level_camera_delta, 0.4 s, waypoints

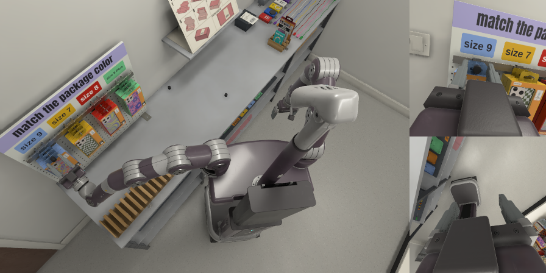R 448 1220 689, 0 100 0, 99 0 11, 94. L -597 1036 355, -72 -37 59, 63 0 77, 44. Base. Camera 1435, 2 91 42, 100 -2 0

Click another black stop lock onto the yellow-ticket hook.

R499500500 L532523492494500490500 B500500500
